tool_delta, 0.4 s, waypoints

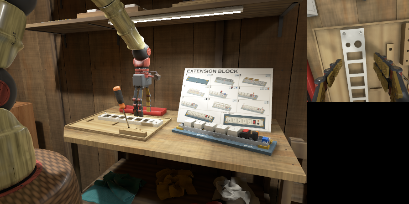R -52 253 971, 1 100 0, -47 0 -88, 80. Base. Camera 1130, 0 21 98, 100 2 0

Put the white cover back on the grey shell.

R404496514500500495500 B500500500
